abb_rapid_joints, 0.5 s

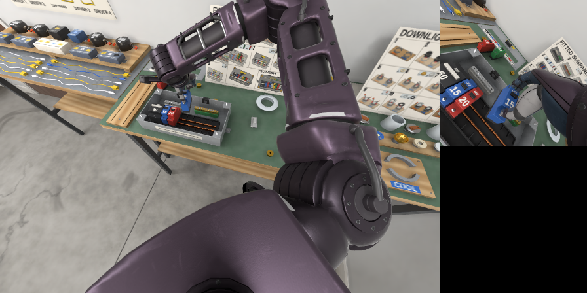R joints 111 32 -121 108 64 -77 113, 536 -132 994, 0 0 -100, 85 -53 0, 39, tips 13 12 105, 20 64 106, 5 64 105, -9 35 47, -18 35 43. Torso joints 678. Base. Camera 107 -34 1380, 41 -23 -88, -50 -87 0
MoveAbsJ [110.7,32.1,-121.3,108.0,64.1,-77.2,112.8], vmax, fine, tool0;
g_MoveTo 39.3;
Set_thumb [12.7,12.1,104.7];
Set_index [20.2,63.9,105.5];
Set_middle [4.9,64.0,105.2];
Set_ring [-8.6,35.5,46.9];
Set_little [-18.2,34.7,43.1];
Set_torso [678.2];
Set_base [0.0,0.0,0.0];

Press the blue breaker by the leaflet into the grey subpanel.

MoveAbsJ [111.0,16.0,-132.2,101.7,72.7,-74.0,132.9], vmax, fine, tool0;
g_MoveTo 24.8;
Set_thumb [13.6,26.9,102.6];
Set_index [18.9,56.4,104.4];
Set_middle [4.7,56.6,103.3];
Set_ring [-8.9,34.8,47.2];
Set_little [-17.8,34.7,43.2];
